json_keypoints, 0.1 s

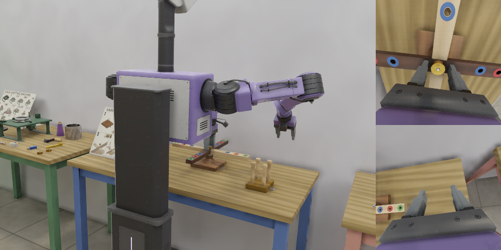R 612 -350 227, 57 1 -82, 1 -100 0, 61. L 597 53 113, 0 0 -100, -100 8 0, 50. Base. Camera -1079 -696 636, 86 46 -22, 47 -88 3
{"right": {"points": [543.6, -351.0, 324.9, 612.1, -309.7, 226.8, 612.7, -390.7, 226.5]}, "left": {"points": [597.3, 52.6, 233.3, 562.5, 55.5, 113.2, 632.2, 49.6, 113.3]}, "base": [0.0, 0.0, 0.000]}

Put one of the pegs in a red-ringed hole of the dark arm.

{"right": {"points": [543.5, -351.0, 325.0, 612.1, -309.7, 226.8, 612.6, -390.7, 226.6]}, "left": {"points": [597.1, 52.8, 260.8, 562.0, 55.3, 140.9, 631.7, 49.5, 140.8]}}
